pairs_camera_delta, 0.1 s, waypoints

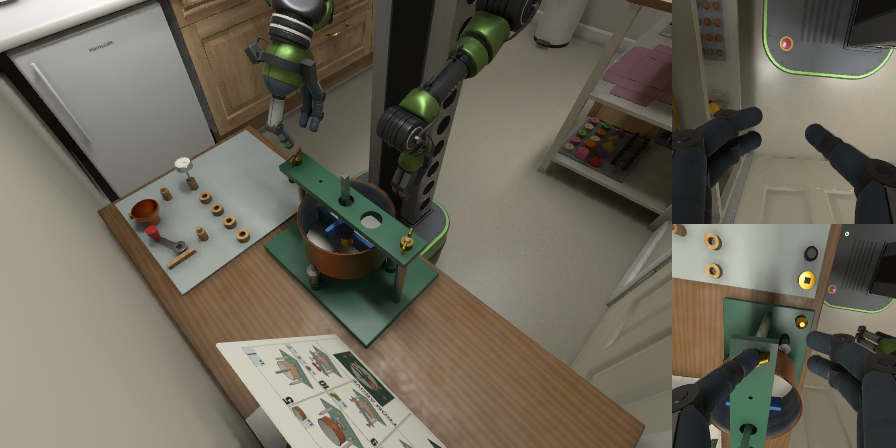R -64 -160 622, 4 60 80, 55 -68 48, 39, tips 0 -29 145, 12 27 147, -12 27 147. L 191 -96 943, 4 60 80, 73 -56 38, 36, tips 0 27 146, 12 -26 147, -12 -26 147. Base. Camera 1429, -4 -60 -80

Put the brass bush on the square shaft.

R: position x=-12 y=+5 z=+105 rotation rx=+1.0 ry=+13.8 rz=+19.0 grip=-1 thumb thumb_x=+0 thumb_y=+1 thumb_z=+0 index index_x=+0 index_y=+1 index_z=+0 middle middle_x=+0 middle_y=+0 middle_z=+0 | L: position x=-1 y=-1 z=+0 rotation rx=-0.2 ry=-0.4 rz=+0.4 grip=+1 thumb thumb_x=+0 thumb_y=+1 thumb_z=+0 index index_x=+0 index_y=+0 index_z=+0 middle middle_x=+0 middle_y=+0 middle_z=+0 | base forward=+0 left=+0 turn_left=-0.1
